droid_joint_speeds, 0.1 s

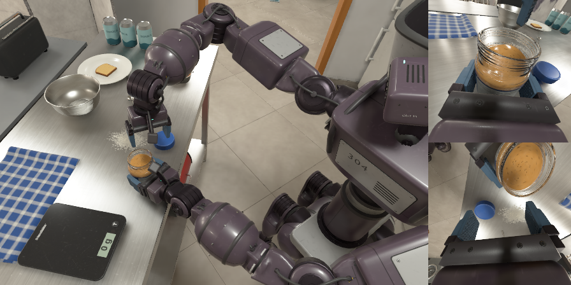R joints 61 102 -39 110 -82 83 -52, 585 -457 124, 6 -2 -100, 99 -15 7, 90. L joints 88 -3 -63 58 -133 8 10, 639 -405 47, 29 -95 -13, -96 -29 0, 76. Torso joints 156. Camera 772 89 741, -40 -52 -76, -82 57 5

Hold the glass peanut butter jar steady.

[0.32, -0.50, -0.03, -0.31, -0.01, 0.17, 1.14, 0.04, -0.04, -0.01, 0.05, 0.04, -0.06, 0.05, -0.01, 0.30, 0.001]
